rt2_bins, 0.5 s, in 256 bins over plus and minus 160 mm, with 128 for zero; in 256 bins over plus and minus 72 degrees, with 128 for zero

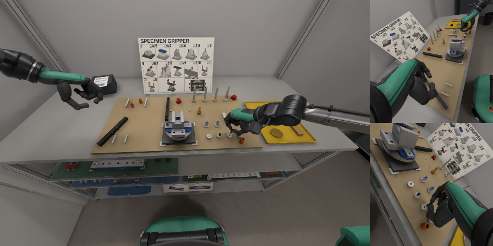R 455 -219 55, 4 2 -100, 87 50 4, 0, tips 17 36 106, 19 56 108, 6 45 63, -10 41 56, -22 42 51. L 479 284 183, -24 -24 -94, -71 71 0, 6, tips 18 -32 106, 18 -62 108, 6 -44 74, -10 -40 66, -22 -39 59. Base. Head -3 40. Camera 147 -4 456, 67 -4 -74, -5 -100 1

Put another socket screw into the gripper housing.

0 129 138 133 128 128 124 255 128 128 128 128 128 128 128 128 128 128 129 127 128 128 128 128 128 128 128 128 128 239 128 128 128 128 128 128 128 128 128 128 128 128 128 128 128 128 128 128 128 128
